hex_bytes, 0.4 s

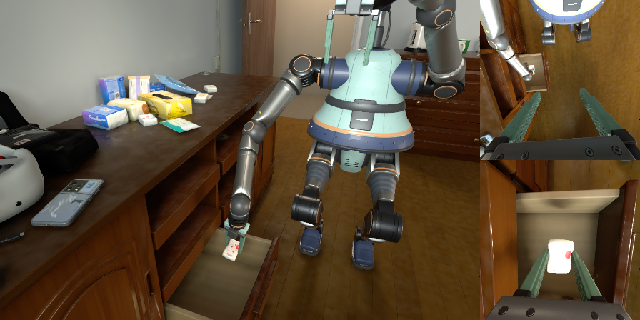R -22 793 871, -11 97 21, 90 19 -40, 44. L 260 105 773, 0 100 0, 93 0 -36, 80. Camera 1093, 0 44 90, 100 0 0

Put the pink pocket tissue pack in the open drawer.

9E37D2C2A72A5A4807766800800800800800800000
